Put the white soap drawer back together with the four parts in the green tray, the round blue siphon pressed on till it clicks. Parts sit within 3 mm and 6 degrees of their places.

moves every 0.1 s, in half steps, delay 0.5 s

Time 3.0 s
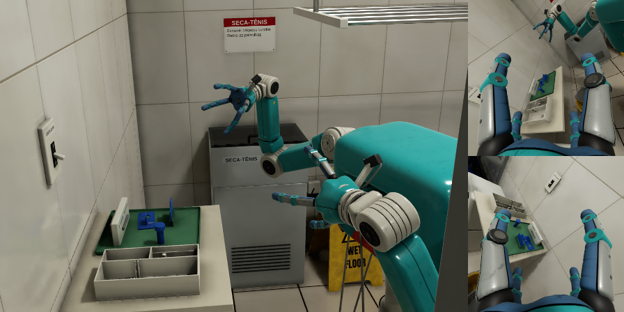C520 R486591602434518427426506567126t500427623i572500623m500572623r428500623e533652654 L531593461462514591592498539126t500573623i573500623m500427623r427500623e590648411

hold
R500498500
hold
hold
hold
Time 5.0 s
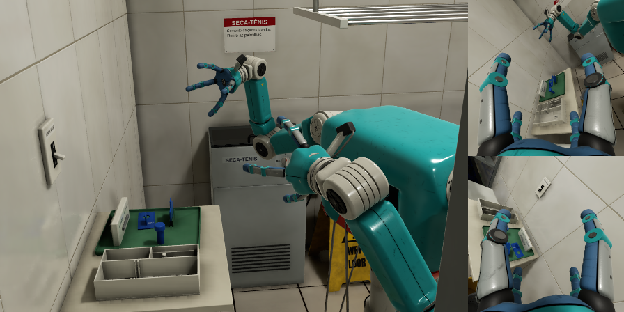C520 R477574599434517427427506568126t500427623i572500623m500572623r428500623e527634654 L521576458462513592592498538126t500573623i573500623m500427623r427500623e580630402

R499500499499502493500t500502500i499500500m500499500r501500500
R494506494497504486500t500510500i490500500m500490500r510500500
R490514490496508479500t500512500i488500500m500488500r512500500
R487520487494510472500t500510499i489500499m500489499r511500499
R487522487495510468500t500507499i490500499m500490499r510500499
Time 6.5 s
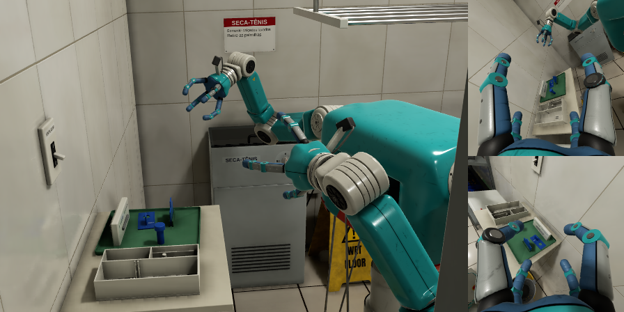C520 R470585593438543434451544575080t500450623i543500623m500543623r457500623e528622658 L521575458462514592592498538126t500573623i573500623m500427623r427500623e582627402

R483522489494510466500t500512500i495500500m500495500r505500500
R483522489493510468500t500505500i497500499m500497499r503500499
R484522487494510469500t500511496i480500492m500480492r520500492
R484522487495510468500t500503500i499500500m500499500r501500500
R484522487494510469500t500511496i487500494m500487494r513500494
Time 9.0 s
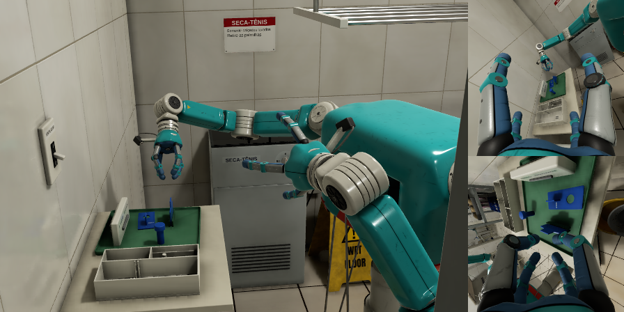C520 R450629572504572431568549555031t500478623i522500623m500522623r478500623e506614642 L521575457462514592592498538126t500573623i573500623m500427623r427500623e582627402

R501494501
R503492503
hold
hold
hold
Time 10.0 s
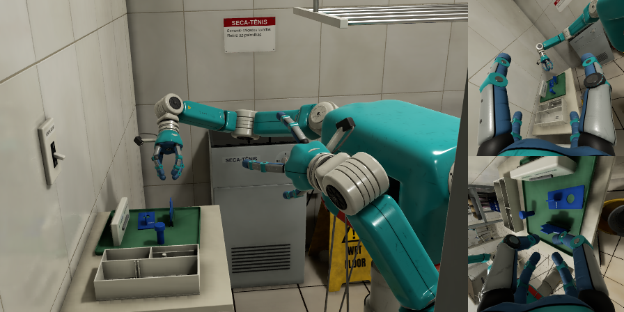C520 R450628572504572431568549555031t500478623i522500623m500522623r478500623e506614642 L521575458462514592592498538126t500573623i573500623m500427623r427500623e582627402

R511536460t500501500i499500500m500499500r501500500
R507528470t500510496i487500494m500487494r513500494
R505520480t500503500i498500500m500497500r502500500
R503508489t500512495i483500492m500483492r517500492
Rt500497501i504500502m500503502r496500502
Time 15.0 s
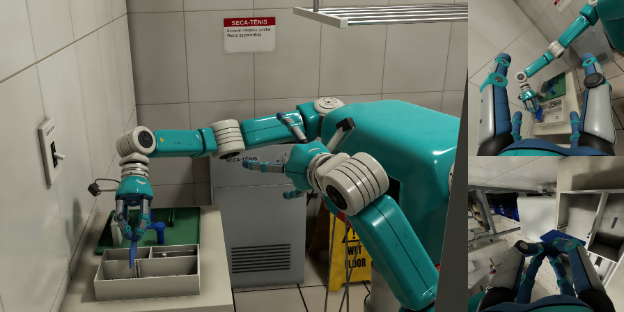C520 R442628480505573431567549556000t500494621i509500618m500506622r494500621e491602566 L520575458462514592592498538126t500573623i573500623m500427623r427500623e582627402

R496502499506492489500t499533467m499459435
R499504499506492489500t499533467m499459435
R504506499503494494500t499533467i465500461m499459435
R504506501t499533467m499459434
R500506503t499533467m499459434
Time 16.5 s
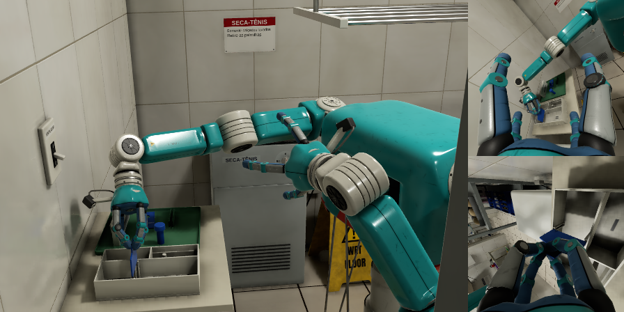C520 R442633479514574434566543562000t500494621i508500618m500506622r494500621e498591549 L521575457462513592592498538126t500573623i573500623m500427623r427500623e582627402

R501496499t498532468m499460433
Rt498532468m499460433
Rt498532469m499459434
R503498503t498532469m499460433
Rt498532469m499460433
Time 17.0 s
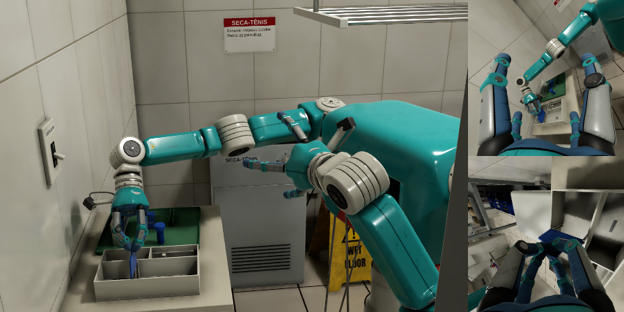C520 R442634479513573433566544561000t500494621i508500618m500506622r494500621e496595553 L521575458462514592592498538126t500573623i573500623m500427623r427500623e582627402

Rt498532469m499460433
Rt498532469m499460433
R504496501t498532469i466500463m499460433
R504484501t498532469m499460433
R503476503t498532469m499460433
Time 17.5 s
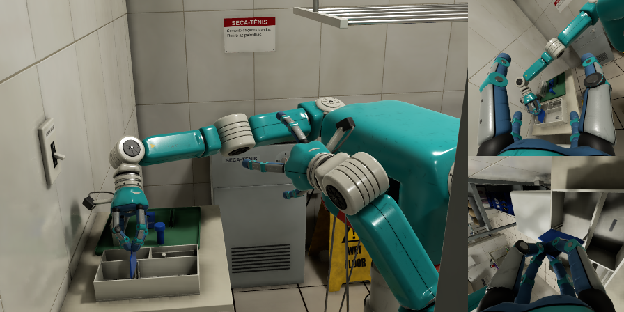C520 R442634479513574434566543561000t500494621i508500618m500506622r494500621e497594552 L521575458462514592592498538126t500573623i573500623m500427623r427500623e582627402

R501480501t498532469m499460433
Rt498532469i466500464m499460432
Rt498532469m499460432
R501496501t498532469m499460432
R501496504t498532469m499460432
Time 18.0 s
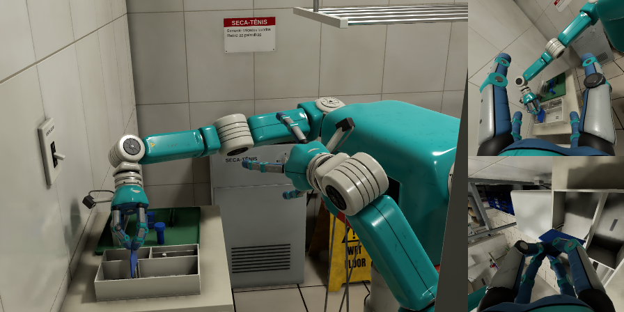C520 R442632479514574434566543561000t500494621i508500618m500507622r494500621e496595553 L520575457462514592592498538126t500573623i573500623m500427623r427500623e582627402

R500496506t498532469m499460432 L504498499 B500500503
R499498510500502500500t498532469m499460431 L506498497500498500500 B500500507
R499498510t498532469m499460431 L510498493 B500500513
R499498513500502500500t498532469m499460431 L514496491500496500500 B500500518
R500494514500504500500t498532469m499460431 L517496489500496500500 B500501520
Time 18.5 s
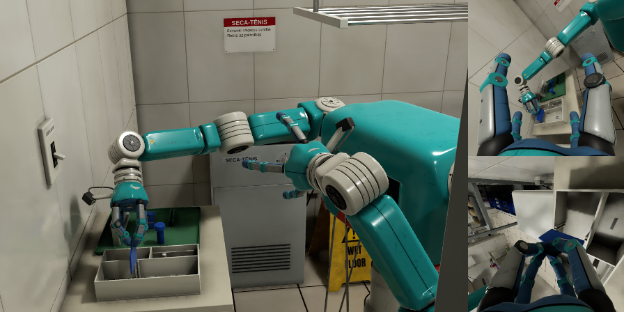C520 R442630479514574434566543561000t500494621i508500618m500507622r494500621e496593553 L520575458462514592592498538126t500573623i573500623m500427623r427500623e582627402

R496498524t498532470i466500465m499460432e488530535 L513498490500496500500 B500502521
R490498533499506499500t498532470m499460431 L507498496 B500503521
R490498535499508499500t498532470m499460431 L506496497 B500504520
R492496534500506500500t498532470m499460431 L504496499 B500505518
R492498534500506500500t498532470m499460431 L500496500 B500505515
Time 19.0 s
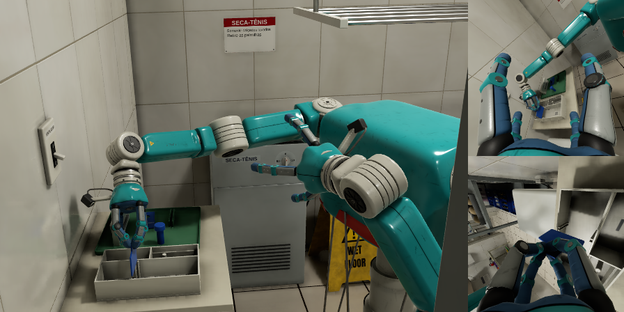C520 R443630476515574434565543563000t500494621i508500618m500507622r494500621e493596555 L525575453457513589590498544126t500573623i573500623m500427623r427500623e587627401

R492498531500506500500t498532469m499460430r540500440 L497498503500502500500 B500506510
R493496527500504500500t498532469m499460430 L494498506500504500500 B500507506
R496496521500504500500t497532469m499460430 L493496507500504500500
R497496517t497531469m499460430 L494498506
R499498513500502500500t497531470m499460430 L494498506500502500500
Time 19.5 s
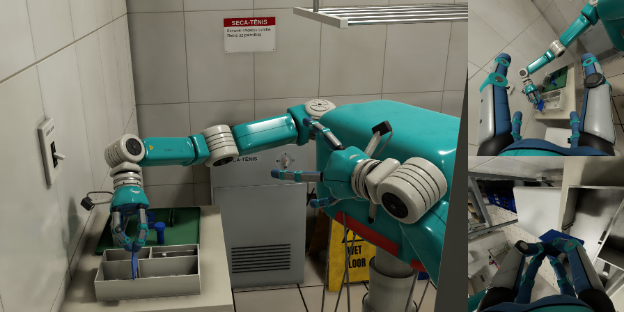C520 R443630474516574435564543564000t500494621i509500619m500507622r494500621e486603558 L532575447450513585586498551126t500573623i573500623m500427623r427500623e599628400

R499496507t497531470m499460430
Rt497531470m499460430
R501496504t497531470i466500466m499460430 L503498503
Rt497531470m499460430
Rt497531470m499460430 L500498503
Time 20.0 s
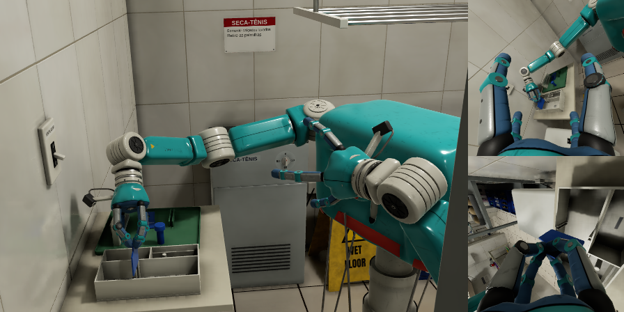C520 R443630478514574434566542562000t500494621i509500619m500507622r494500621e483606564 L531575448451513586586497550126t500573623i573500623m500427623r427500623e599627402

Rt497531470m499460429 L500498500499502501500
Rt497531470m499460429 L501496501
R500496500503498500500t497531470m499460429 L503496503501498499500 B500500500
R497496497510496501500t497531470m499460429 L503498503501498499500
R500496497511496503500t497531470m499460429
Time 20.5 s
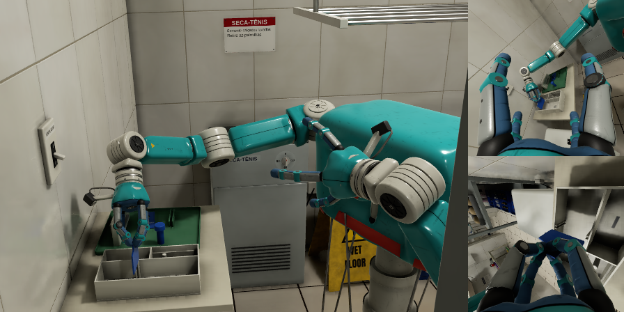C520 R443630479514574434566542562000t500494621i509500619m500507622r494500621e483607565 L531575448451513586587497550126t500573623i573500623m500427623r427500623e599627402

R499502499507498501500t497531470m499460429
R499508501t497531471i467501467m499460429
R501504501t497531471m499460429
R503504500t497531471m499460429 L504496501
R499504501t497531471m499460429
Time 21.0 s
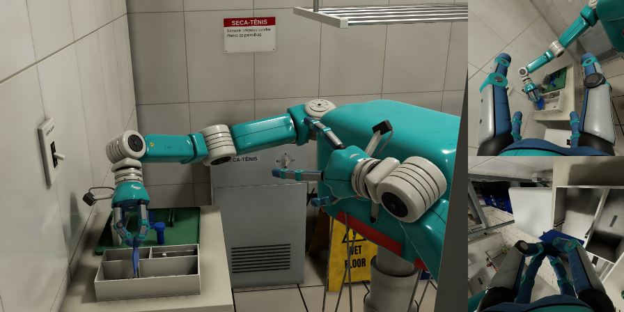C520 R443630479515577438564540565000t500494621i509500619m500507622r494500621e484605563 L532575449451513586587497550126t500573623i573500623m500427623r427500623e600627402

R496504501t497531471i467501467m499460428
R500506500t497531471i467501467m499460428
R503506500t497531471i467501467m499460428
R504508501t497531471i467501467m499460428
R503508503t497531471m499460428
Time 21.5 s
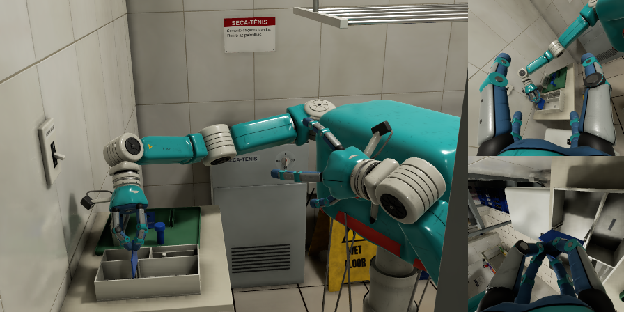C520 R442633478515578439564539566000t500494621i509500619m500507622r494500621e484603560 L531575448451513586587497550126t500573623i573500623m500427623r427500623e599627402

R501508501t497531471m499460428
R503506500t497531471i467501468m499460428
R503508500t497531471i467501468m499460428
R501508501t497531471i467501468m499460428
R501508501t497531472i467501468m499460428
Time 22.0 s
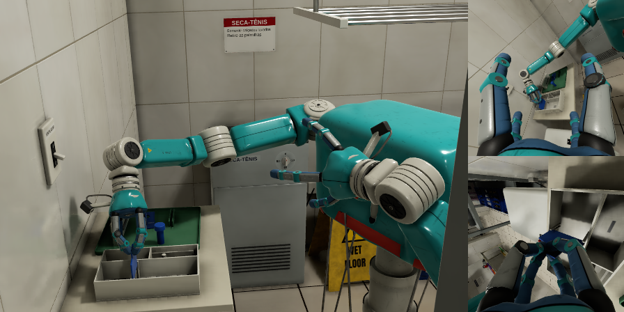C520 R442635478515578439564539566000t500494621i509500619m500507622r494500621e484605560 L531575448451513586587497550126t500573623i573500623m500427623r427500623e599627402

R503508500t497531472i467501468m499460428
R503508500t497531472i467501468m499460428
R501508501t497531471i467501468m499460428
R501508501t497531471i467501468m499460428
R501508501t497531471i467501468m499461428
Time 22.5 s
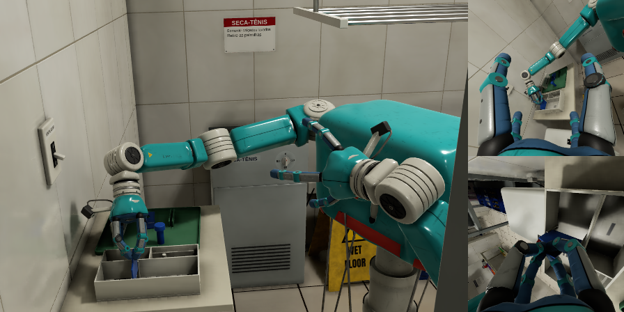C520 R442638478515578439564539566000t500494621i509500619m500507622r494500621e484606560 L531575448451513586587497550126t500573623i573500623m500427623r427500623e599627402

R503508500t497531472i467501468m499461428
R503508500t496531472i467501468m499461428
R501508501t496531471i467501468m499461428
R501506501t496531471i467501468m499461428
Rt496531471i467501468m499460428
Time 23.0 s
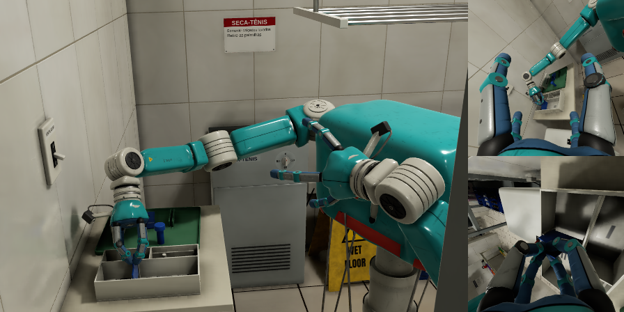C520 R442641478515578439564539566000t500494621i509500619m500507622r494500621e485608561 L531575448451513586587497550126t500573623i573500623m500427623r427500623e599627402

Rt496531471i467501468m499460428
Rt496531471i467501468m499460428
Rt496531471i467501468m499460428
Rt498519486i479501485m498464461r531500471
Rt500502499i498500499m499494497r504500498
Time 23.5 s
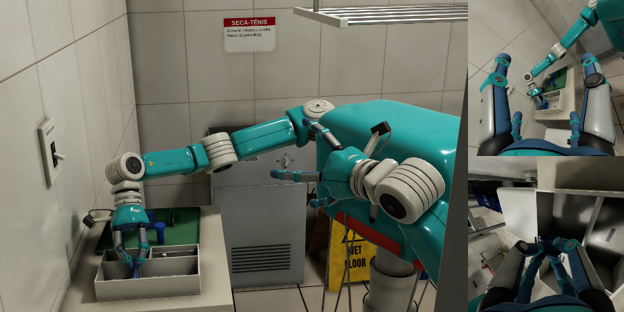C520 R442644478515578439564539566000t500494621i509500619m500507622r494500621e485609561 L531575448451513586587497550126t500573623i573500623m500427623r427500623e599627402

Rt500499500i501500500m500501500r499500500
Rt500498500i503500500m500503500r498500500
Rt500497499i504500500m500503499r497500499
Rm500502499
R501498499500498500500m500502499
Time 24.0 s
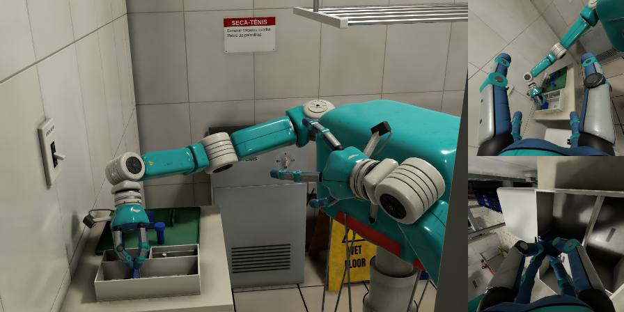C520 R442644478515578439564539566000t500493621i509500619m500507622r494500622e485609561 L531575448451513586587497550126t500573623i573500623m500427623r427500623e599627402

Rt500499500i499500500m500502500r499500500
R500484503i497500500m500501500
R499464507i495500499
R499448521504500501500
R499444547514500503500i499500501m500503501r498500501
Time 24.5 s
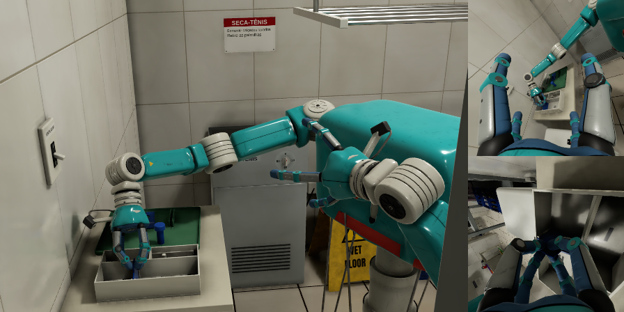C520 R442644478515578439564539566009t500489621i512500619m500511622r489500621e485610561 L531575448451513586587497550126t500573623i573500623m500427623r427500623e599627402

R494456575523500505500t500498501i503500503r496500501
R491478595528500508500t500497501i505500503m500503501r496500501
R491498606531500508500t500490502i512500503m500509501r490500501
R491506609533498507500i511500502
R491506609533498507500
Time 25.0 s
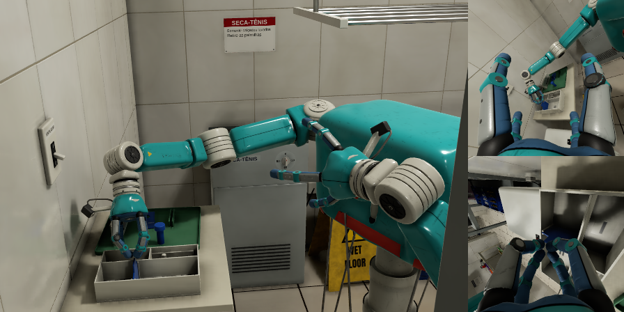C520 R442637481515580442563537568010t500488621i509500618m500512622r489500621e484606562 L531575448451513586587497550126t500573623i573500623m500427623r427500623e599627402

R491506606533498507500t500497500
R490506608533500507500e496498552
R491506609534500508500
R491504606533498510500e499480558
R493504605531498508500i501500500e502470561
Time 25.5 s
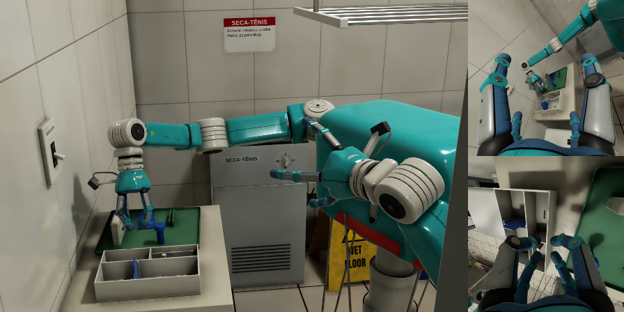C520 R439634508510594466560522577028t500479623i519500622m500520623r480500623e480602577 L531575448451513586587497550126t500573623i573500623m500427623r427500623e599627402

R492504591527498507500e505466552
R495504568521500504500
R496500541513500501500
R499498518
hold
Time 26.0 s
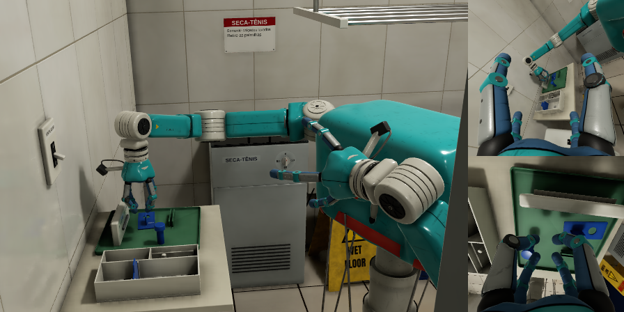C520 R436637538502600496559502581032t500477623i522500623m500522623r478500623e479600593 L531575448451513586587497550126t500573623i573500623m500427623r427500623e599627402

hold
hold
hold
hold
R503498500
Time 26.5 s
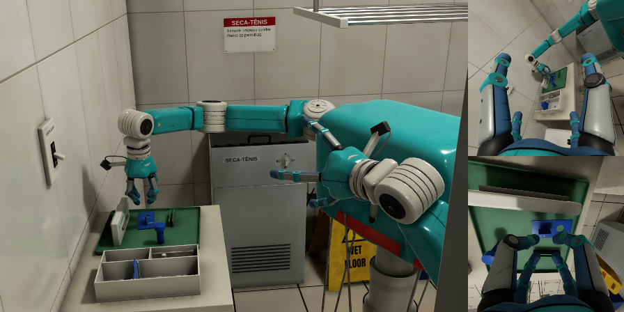C520 R435638551500600510558492581032t500477623i523500623m500522623r478500623e480595602 L531575448451513586587497550126t500573623i573500623m500427623r427500623e599627402

hold
hold
hold
R501514501
R503534503
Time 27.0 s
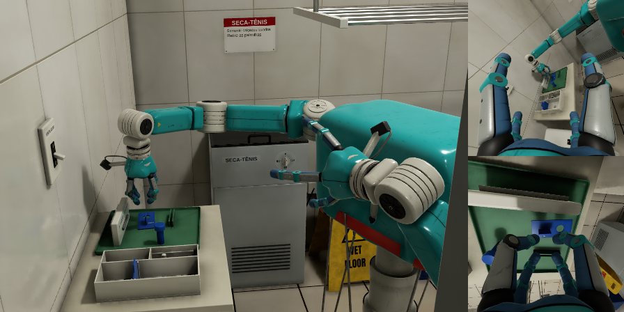C520 R435638551500600510558492581032t500477623i523500623m500522623r478500623e480595601 L531575448451513586587497550126t500573623i573500623m500427623r427500623e599627402

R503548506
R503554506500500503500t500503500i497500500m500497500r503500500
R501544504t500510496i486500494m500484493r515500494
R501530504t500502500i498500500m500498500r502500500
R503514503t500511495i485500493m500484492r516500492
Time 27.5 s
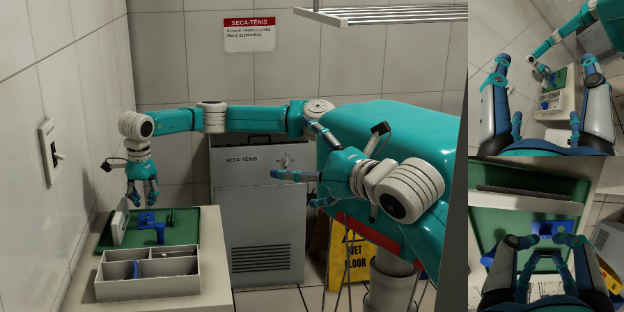C520 R435640551500600510558492581032t500477623i523500623m500522623r478500623e480596602 L531575448451513586587497550126t500573623i573500623m500427623r427500623e599627402

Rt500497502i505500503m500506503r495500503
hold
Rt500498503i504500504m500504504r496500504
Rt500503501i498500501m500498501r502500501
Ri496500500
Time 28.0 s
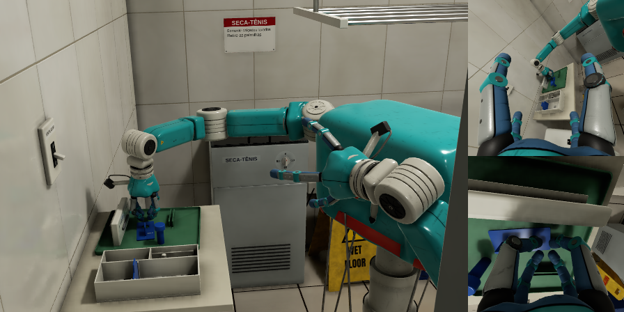C520 R435652552499600510558493581018t500483622i516500621m500515621r485500621e480601604 L531575448451513586587497550126t500573623i573500623m500427623r427500623e599627402

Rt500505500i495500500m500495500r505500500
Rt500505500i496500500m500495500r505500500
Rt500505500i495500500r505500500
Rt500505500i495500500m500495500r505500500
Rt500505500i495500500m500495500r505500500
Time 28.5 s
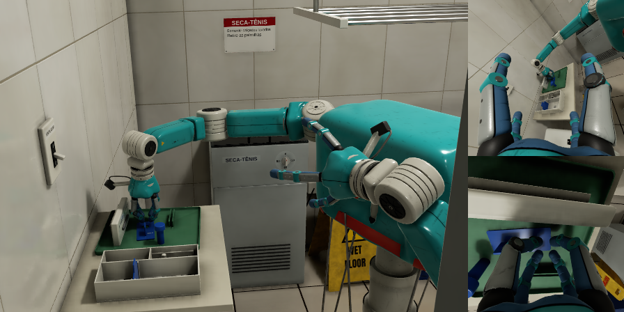C520 R436652552499600510558493581017t500485623i516500623m500515623r485500623e480602604 L531575448451513586587497550126t500573623i573500623m500427623r427500623e599627402

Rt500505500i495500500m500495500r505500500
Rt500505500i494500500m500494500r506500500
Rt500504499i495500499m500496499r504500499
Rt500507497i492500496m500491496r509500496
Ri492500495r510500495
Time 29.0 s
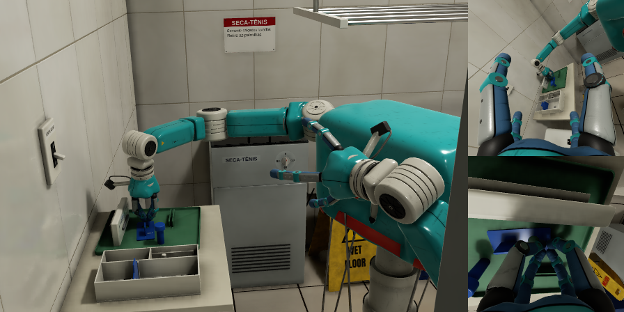C520 R436652552499600510558493581004t500492623i510500623m500509623r491500623e480602604 L531575448451513586587497550126t500573623i573500623m500427623r427500623e599627402

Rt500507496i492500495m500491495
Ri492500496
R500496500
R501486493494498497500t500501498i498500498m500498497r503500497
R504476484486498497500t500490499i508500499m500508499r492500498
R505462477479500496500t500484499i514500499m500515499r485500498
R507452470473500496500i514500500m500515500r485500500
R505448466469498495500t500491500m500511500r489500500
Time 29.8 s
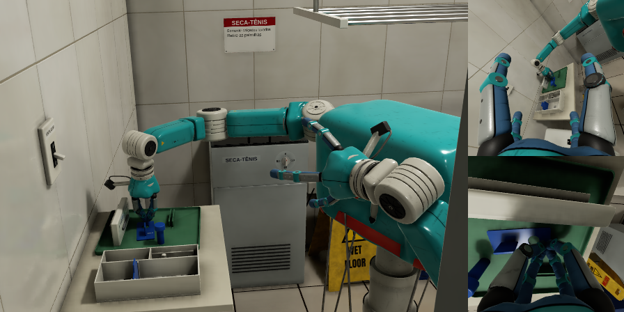C520 R436652552499600510558493581000t500494624i508500624m500507624r493500625e480602604 L531575448451513586587497550126t500573623i573500623m500427623r427500623e599627402

R505452466472498495500t500497500i505500500r495500500
R505462474479498496500m500502500
R505474483484500496500
R504486493491500497500
R501494499
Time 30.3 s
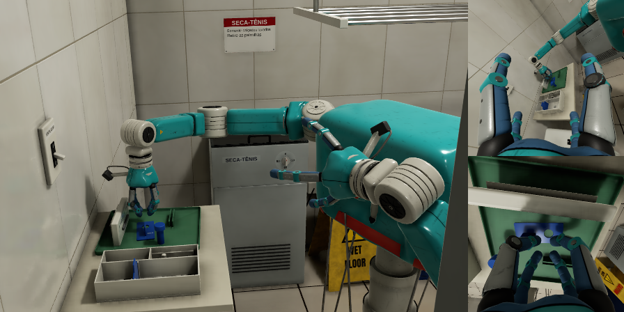C520 R436644546502600492557505582027t500479623i520500623m500519623r480500623e480600605 L531575448451513586587497550126t500573623i573500623m500427623r427500623e599627402

hold
hold
R503516497
R503536494
R504552490501500501500
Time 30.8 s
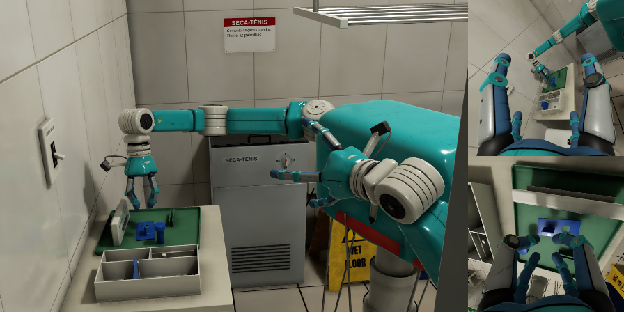C520 R437637540505597477557516581032t500477623i523500623m500522623r477500623e480599605 L531575448451513586587497550126t500573623i573500623m500427623r427500623e599627402

R503556489t500503500i497500500m500497500r503500500
R504546490t500511496i486500494m500486494r514500494
R504532493t500502500i497500500m500498500r503500500
R501514496t500512494i484500492m500484492r516500492
Rt500496502i505500503m500505503r495500503
R501498501
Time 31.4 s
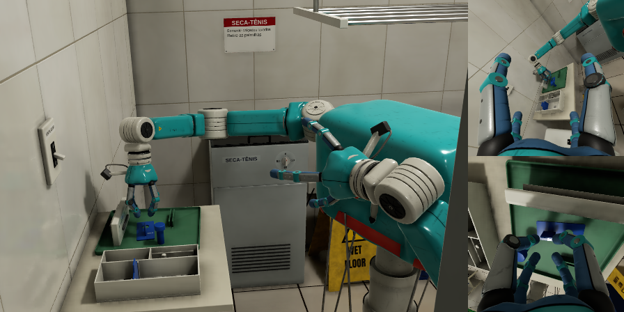C520 R437644539505597478557516581032t500477623i523500623m500522623r477500623e480602605 L531575448451513586587497550126t500573623i573500623m500427623r427500623e599627402

Rt500498503i508500504m500508504r496500504
Rt500503501r502500502
Rt500505500
Rt500505500r505500500
Rt500505500r506500500
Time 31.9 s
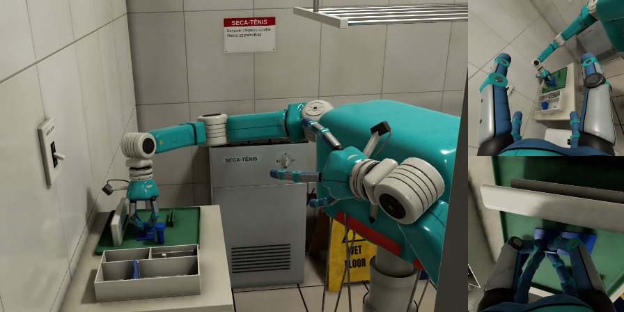C520 R437652537505597478557516581011t500487620i511500619m500511619r489500619e481606604 L531575448451513586587497550126t500573623i573500623m500427623r427500623e599627402

Rt500505500r506500500
Rt500505500r506500500
Rt500508496i488500495m500488495r513500493
Rt500523481i466500476m500466476r533500470
Rt500533465i456500454m500456454r543500444
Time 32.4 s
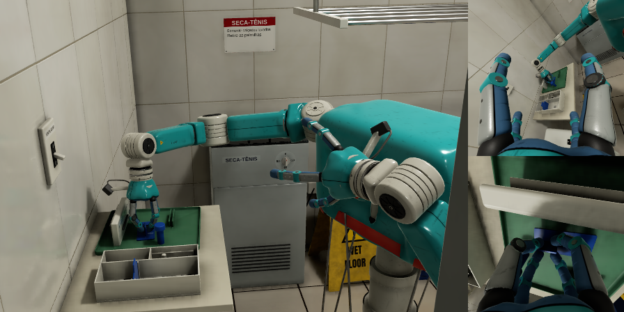C520 R438652537505597478557516581019t500487623i519500623m500519623r486500624e481606604 L531575448451513586587497550126t500573623i573500623m500427623r427500623e599627402

Rt500535461i463500455m500463455r542500438
Rt500533464r542500440
Rt500532465
Rt500532466i463500456
hold
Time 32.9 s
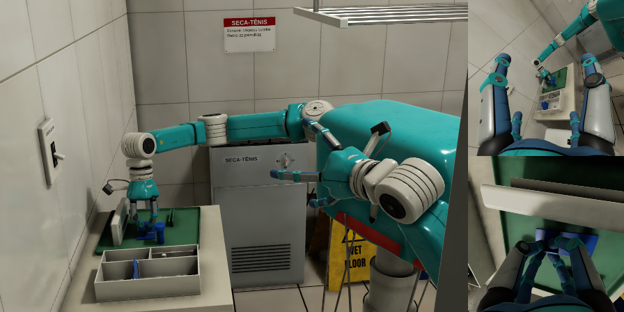C520 R438652537505597478557516581004t500492622i509500619m500509619r492500623e481606604 L531575448451513586587497550126t500573623i573500623m500427623r427500623e599627402

R501494501
R501476501
R503456500
R504436496500496500500
R510428490500488500500
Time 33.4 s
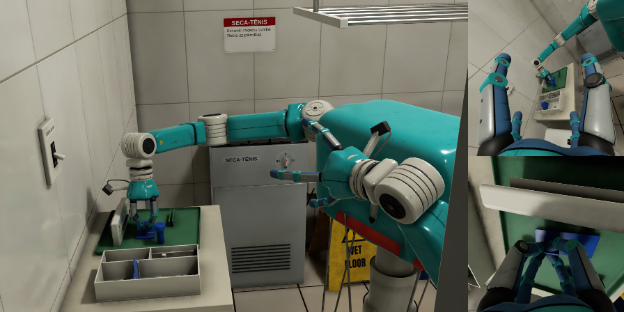C520 R438652537505597478557516581002t500494621i509500619m500510619r493500622e481606604 L531575448451513586587497550126t500573623i573500623m500427623r427500623e599627402

R521436473500470500500
R534450457500454500500
R540468444500442500500
R543486442500438500500
R545494440500436500500
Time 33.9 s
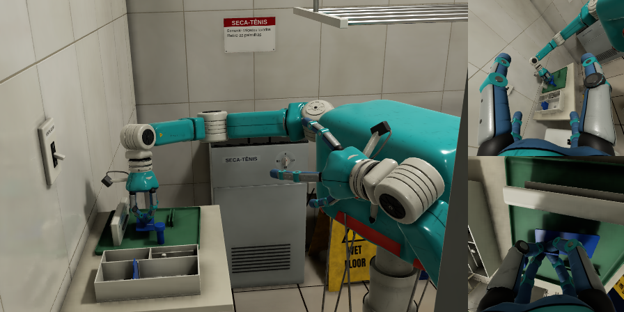C520 R438644537505597478556516581002t500494621i509500619m500510619r493500622e480602603 L531575448451513586587497550126t500573623i573500623m500427623r427500623e599627402

R546494439500436500500
R547494437501436501500
R546494439501436501500
R545494440500436500500e509482433
R545494440500436500500e513480432
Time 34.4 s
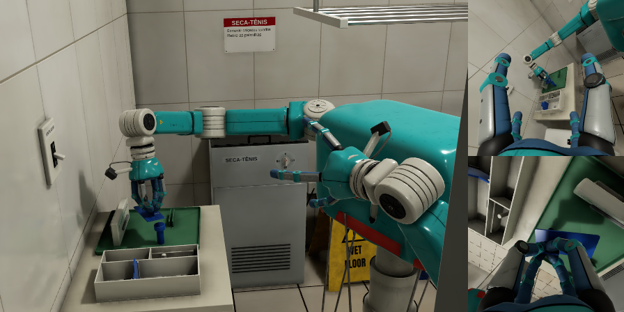C520 R446633525514597481517516597002t500494621i509500619m500510619r493500622e479598592 L531575448451513586587497550126t500573623i573500623m500427623r427500623e599627402

R545496443500438500500e516474435
R542500446500442500500e519478438
R528514463500462500500
R514524483500480500500t499532467i463499455m499462455r541499439
R506516497
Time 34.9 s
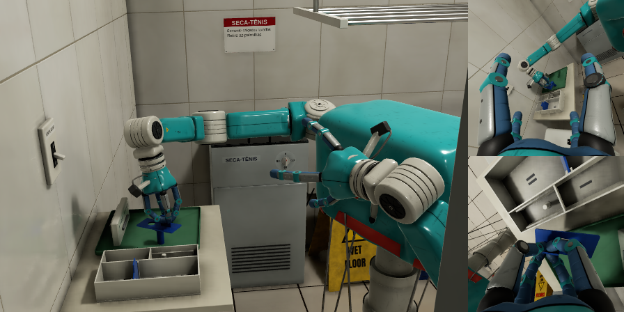C520 R458633508522597492458517589002t500494621i509500619m500510619r493500622e480595574 L531575448451513586587497550126t500573623i573500623m500427623r427500623e599627402

R503504500
hold
Rt499532467i463499455m499462455
R501498501499500501500t499532467i463499455m499462455r541499439
R504502501t499532467i463499455m499462455r541499439
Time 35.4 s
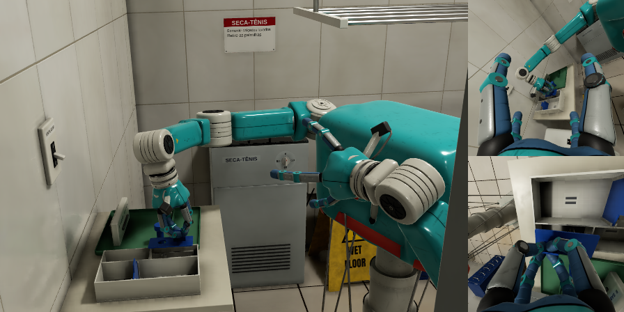C520 R467636497524597502425517564002t500494621i509500619m500510619r493500622e483592561 L531575448451513586587497550126t500573623i573500623m500427623r427500623e599627402

R506506503497498500500t499532467i463499455m499462455r541499439
R506508503496496501500t499532467i463499455m499462455r541499439
R506506503494496500500t499532467i463499455m499462455r541499439
R506506503493498499500t499531467i463499455m499462455
R503506503490500499500t499531467i463499455m499462455
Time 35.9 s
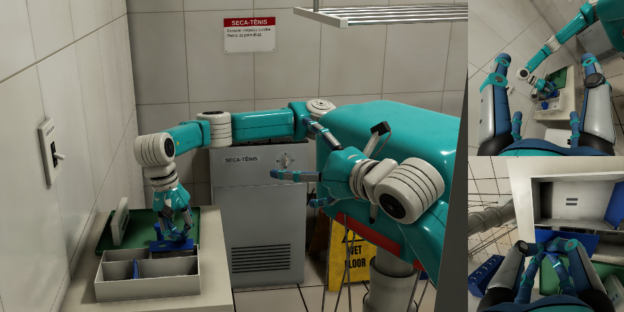C520 R467637496523597501425517563002t500494621i509500619m500510619r493500622e483593561 L531575448451513586587497550126t500573623i573500623m500427623r427500623e599627402

R503506503490500499500t499531467i463499455m498462455
R503504503t499531468i463499456m498462456r541499439
R501504504500500500500t499531468i463499456m498462456r541499439
R500502503504500501500t499531468i463499456m498462456
R500502503509500503500t499531468i463499456m498462456
